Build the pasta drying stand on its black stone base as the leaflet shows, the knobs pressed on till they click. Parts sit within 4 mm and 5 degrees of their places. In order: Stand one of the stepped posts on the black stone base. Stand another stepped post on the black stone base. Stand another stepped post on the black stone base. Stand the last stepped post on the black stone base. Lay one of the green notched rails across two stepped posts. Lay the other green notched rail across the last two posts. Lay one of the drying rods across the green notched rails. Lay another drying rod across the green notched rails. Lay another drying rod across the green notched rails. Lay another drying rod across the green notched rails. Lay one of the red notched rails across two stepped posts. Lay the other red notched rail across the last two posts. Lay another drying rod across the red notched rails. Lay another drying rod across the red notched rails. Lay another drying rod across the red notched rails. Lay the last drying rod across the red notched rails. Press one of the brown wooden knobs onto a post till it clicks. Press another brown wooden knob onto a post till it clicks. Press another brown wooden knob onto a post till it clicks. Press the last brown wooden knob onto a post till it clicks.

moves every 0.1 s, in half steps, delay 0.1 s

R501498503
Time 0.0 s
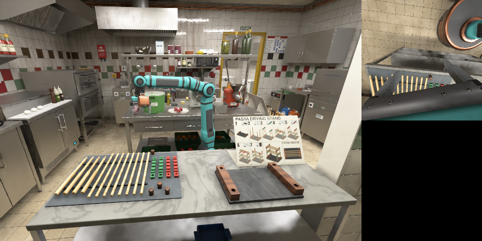C520 R429591528500600500590500543110

E509500
E531500
E563501
E598501
E626501
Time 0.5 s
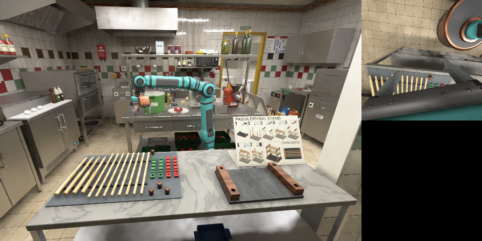C520 R429591528500600500590500543110

E645501
E650502
E642502
E621501
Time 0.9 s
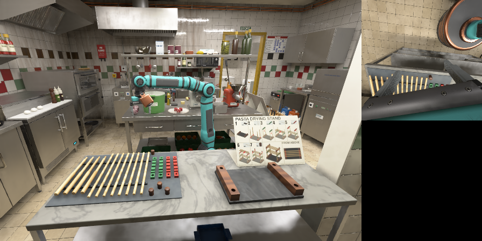C520 R429591528500600500590500543110

E589501
E553500
hold
hold
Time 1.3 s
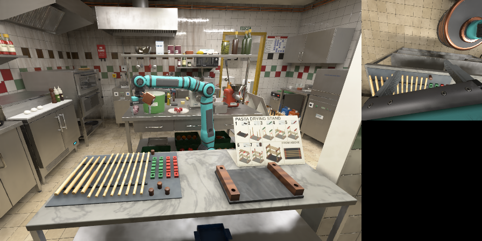C520 R429591528500600500590500543110

hold
hold
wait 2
E496504
E478522
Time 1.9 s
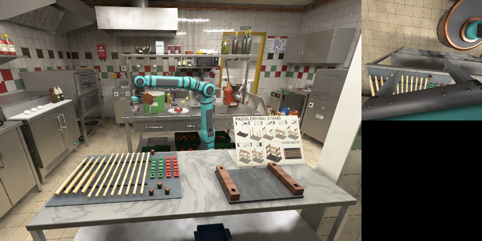C520 R429591528500600500590500543110

E448552
E413587
E381619
E361640
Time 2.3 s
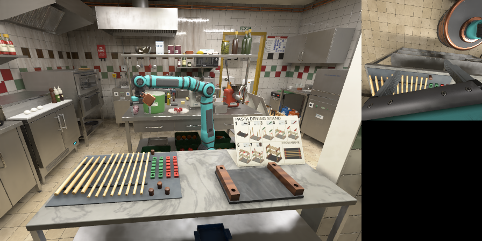C520 R429591528500600500590500543110

E354647
E362638
E385615
E419580
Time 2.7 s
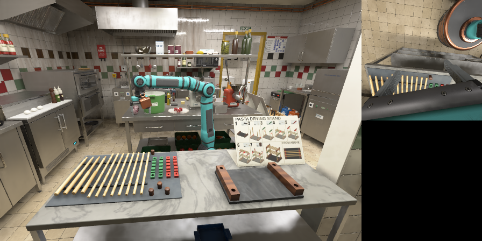C520 R429591528500600500590500543110

hold
hold
hold
hold
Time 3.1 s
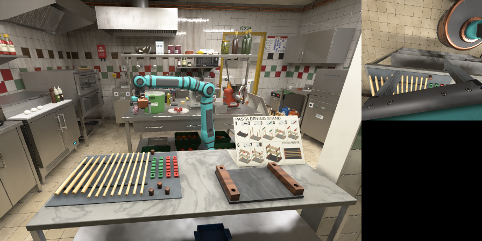C520 R429591528500600500590500543110

hold
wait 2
B503497500
B512488500
B523477500
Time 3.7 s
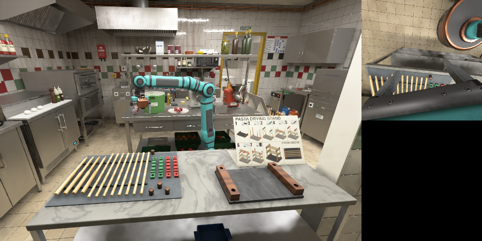C520 R429590527500600500590500543110

B530470500
B529471501
B521479501
hold
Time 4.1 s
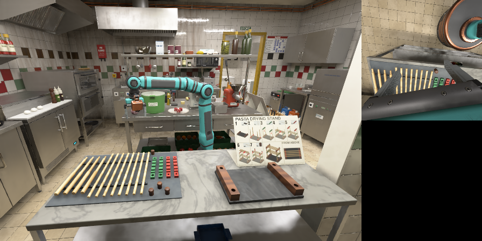C520 R423591510500600501590500543110

hold
hold
hold
hold
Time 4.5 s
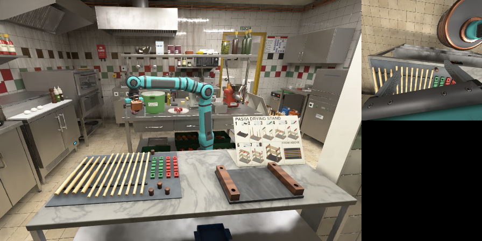C520 R424590511500600500590500543110

hold
hold
R508498493500502500500
R516500476500504500500
R533500449501510498500
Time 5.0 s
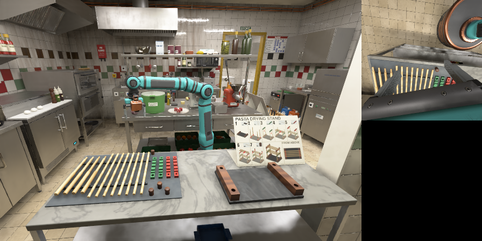C520 R424591510500600500591500542110

R546502424503516499500
R558502406503520499500
R564504395503524499500
R565502394503526499500
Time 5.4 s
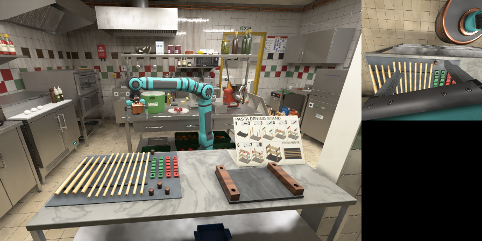C520 R430591499501600502594499535110

R565502396503528497500
R563502400503530497500
R560504402503532497500
R559502407502532499500
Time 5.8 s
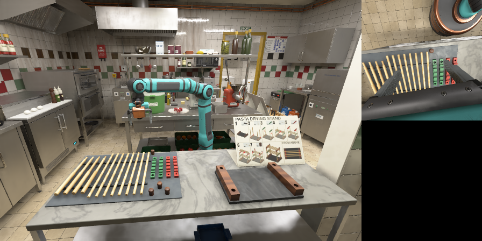C520 R440592482502600504598497520110

R558502409504532499500
R559500411504532499500
R557502413504534496500
R557502413504534496500
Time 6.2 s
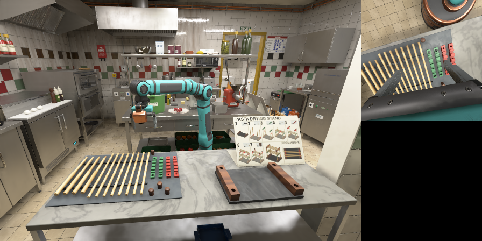C520 R449593468504600506600496503110

R555500414504536496500
R555500416504536498500
R555500415504536498500
R555500416504536497500
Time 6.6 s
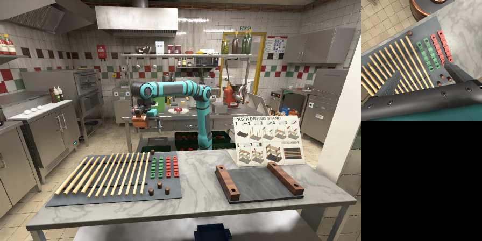C520 R457593454506599508599495484110

R555500416504536497500
R554502415503538497500
R555500417503538497500
R556500417505538496500
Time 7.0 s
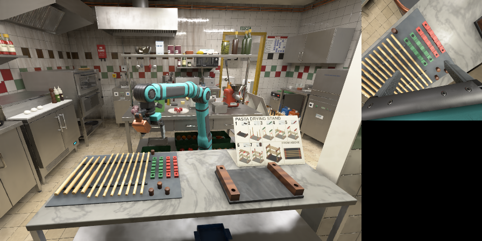C520 R467594439509599509592495462110

R556500416505538496500
R556500416505538497500
R553502417505538497500
R554500416505538497500
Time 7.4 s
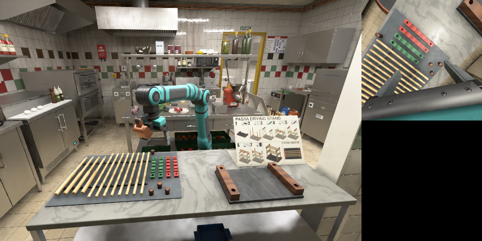C520 R475594425513599509583495444110

R552500416505538497500
R554500416505540496500
R552500416503540497500
R553500417506540497500
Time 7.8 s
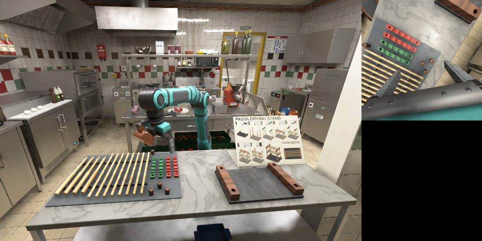C520 R482595413516598509571495429110

R552500417506540497500
R553500416505540497500
R553500417505540496500
R551498418504540498500
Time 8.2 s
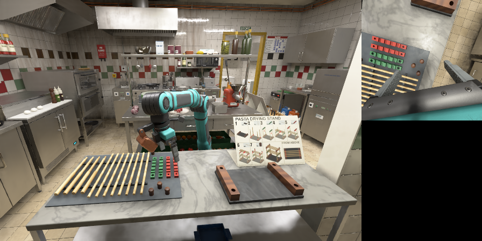C520 R491595398519598509552497414110

R551498419504540498500
R548500422504538497500
R544500428503536497500
R536498443503528497500
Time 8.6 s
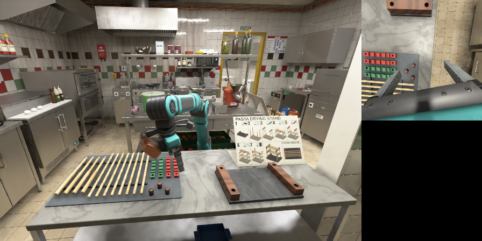C520 R498595387522597507535499406110

R526498460503520497500
R516496480502512499500
hold
R502496499
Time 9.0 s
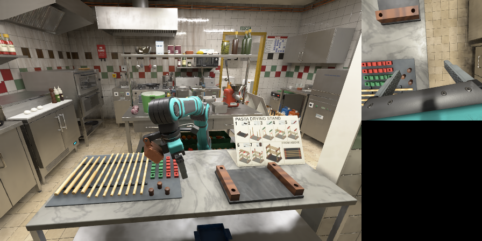C520 R502596380523597506524501403110

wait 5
R501496504
R502494507
hold
hold
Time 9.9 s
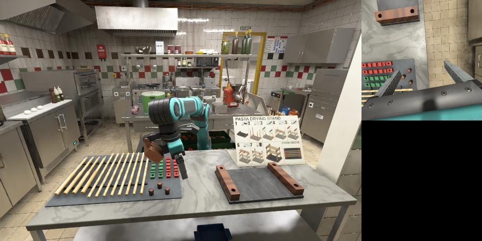C520 R502595380523597506524500403110

hold
hold
R490500508500504500460
R476504515500510500460
R449514525500522500460
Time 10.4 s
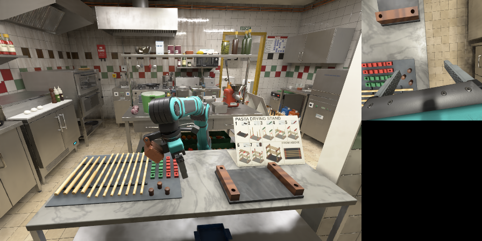C520 R501595381524597506523501403093

R425522534500532502460
R404532544500542502463
R392536548500548502500
R385536554502550502500
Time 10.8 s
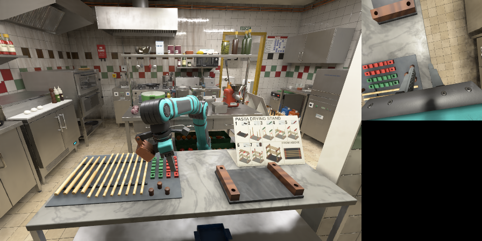C520 R490599385524597502506501400027

R383538553502552502500
R380538553502552502500
R379538552500552504500
R380536553501550504500
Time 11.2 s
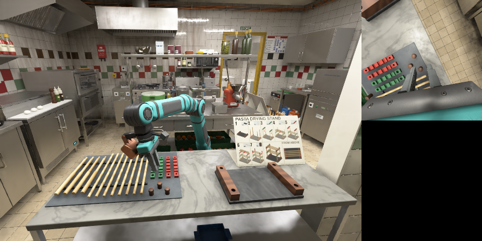C520 R474605392523597497482502402027

R380538554501550504500
R380538552501552504500
R379538552501552502500
R379536553501552502500
